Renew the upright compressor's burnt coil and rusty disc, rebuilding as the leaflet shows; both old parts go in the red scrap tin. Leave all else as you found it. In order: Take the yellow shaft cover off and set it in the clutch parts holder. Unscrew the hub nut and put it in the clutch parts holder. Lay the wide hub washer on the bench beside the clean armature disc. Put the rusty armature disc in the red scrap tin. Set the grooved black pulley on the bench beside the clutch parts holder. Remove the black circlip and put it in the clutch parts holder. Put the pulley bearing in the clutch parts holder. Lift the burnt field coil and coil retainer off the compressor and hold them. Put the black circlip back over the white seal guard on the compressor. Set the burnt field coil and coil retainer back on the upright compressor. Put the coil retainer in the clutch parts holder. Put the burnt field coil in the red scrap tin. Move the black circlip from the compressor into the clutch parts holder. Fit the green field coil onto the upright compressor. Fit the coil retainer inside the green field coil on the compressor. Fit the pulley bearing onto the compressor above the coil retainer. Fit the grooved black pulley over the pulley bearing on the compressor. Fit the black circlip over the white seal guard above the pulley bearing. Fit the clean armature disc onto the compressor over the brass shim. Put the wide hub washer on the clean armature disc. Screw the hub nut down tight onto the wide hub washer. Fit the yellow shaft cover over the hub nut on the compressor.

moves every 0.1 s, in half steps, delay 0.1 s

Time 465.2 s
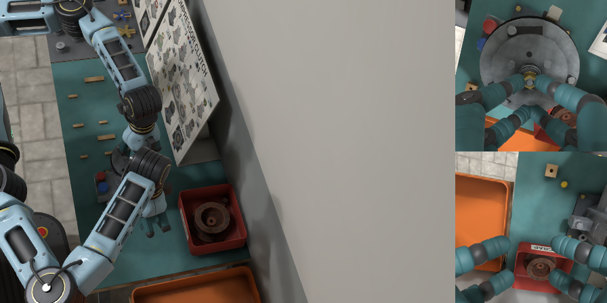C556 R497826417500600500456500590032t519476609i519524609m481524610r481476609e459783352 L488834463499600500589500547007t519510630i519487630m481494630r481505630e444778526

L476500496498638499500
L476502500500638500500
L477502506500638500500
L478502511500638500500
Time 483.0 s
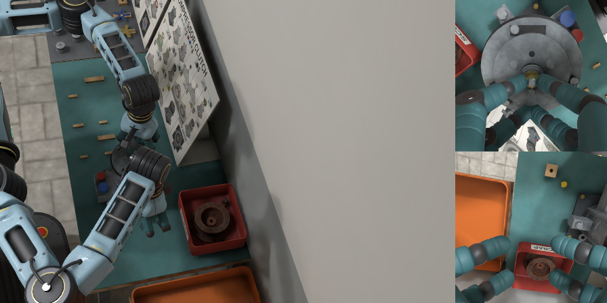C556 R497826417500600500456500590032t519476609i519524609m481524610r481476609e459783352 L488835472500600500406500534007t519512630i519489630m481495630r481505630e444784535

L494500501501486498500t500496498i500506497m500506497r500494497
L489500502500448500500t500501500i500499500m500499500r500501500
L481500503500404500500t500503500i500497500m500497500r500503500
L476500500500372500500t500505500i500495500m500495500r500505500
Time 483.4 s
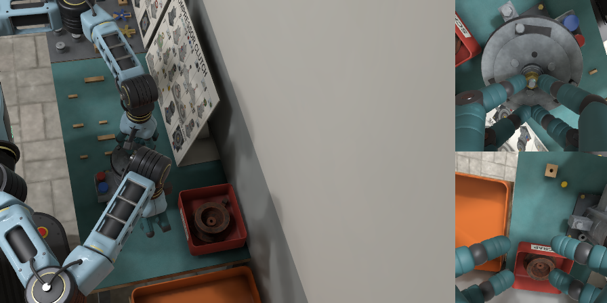C556 R497826417500600500456500590032t519476609i519524609m481524610r481476609e459783352 L487835472500600500401500516010t519514630i519487630m481493630r481507630e444784535

L475500497500360500500t500506500i500494500m500491500r500510500
L477498491500358500500i500494501m500491501
L479498488500358500500t500501501i500498501m500493501r500507501
L483498483500358500500t500499501
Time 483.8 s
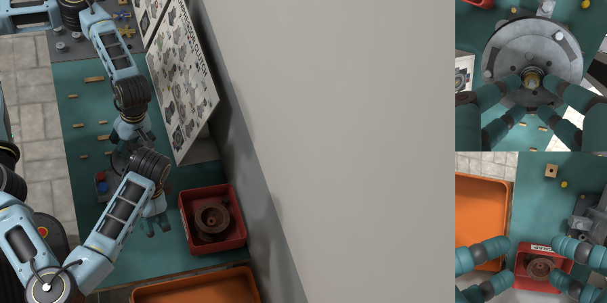C556 R497826417500600500456500590032t519476609i519524609m481524610r481476609e459783352 L483835471500600500422500438022t519520630i519481631m481485631r481515630e443783537

L487500481500358500500i500501500m500498500
L492500480500356500500r500501500
L495500479500356500500m500499500r500501500
L499498480500358500500
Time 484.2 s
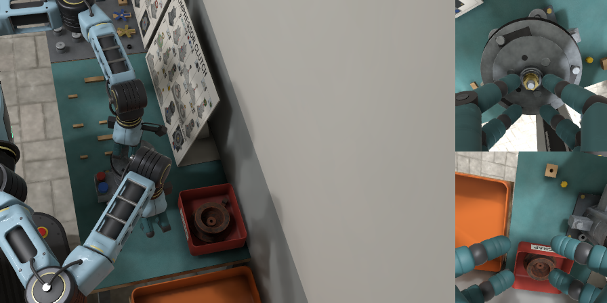C556 R497826417500600500456500590032t519476609i519524609m481524610r481476609e459783352 L481835468500600500498500400021t519518631i519482631m481483631r481517631e444782535

L504498481500358500500
L510498482500358500500
L513500485501358498500
L517500490501358498500
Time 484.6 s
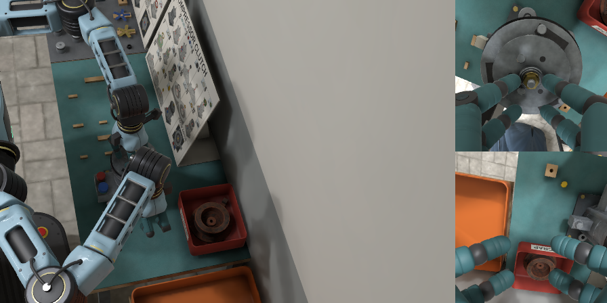C556 R497826417500600500456500590032t519476609i519524609m481524610r481476609e459783352 L483835464499600500581500442021t519518631i519482631m481482631r481518631e444781530

L519500494501358498500
L520498499500358500500
L519498504498358499500
L518498510498358499500
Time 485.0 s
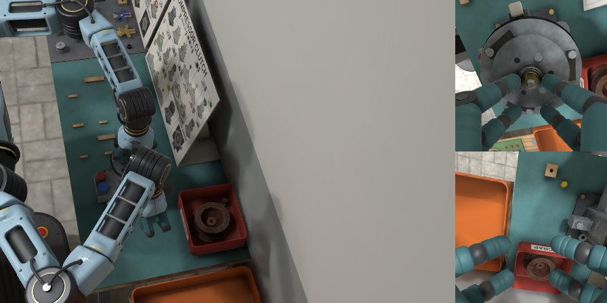C556 R497826417500600500456500590032t519476609i519524609m481524610r481476609e459783352 L487835463499600500597500525021t519518631i519482631m481482631r481518631e445780527

L515500513501358498500
L513500516500358500500
L511498520500358500500
L506498523500358500500e497482508
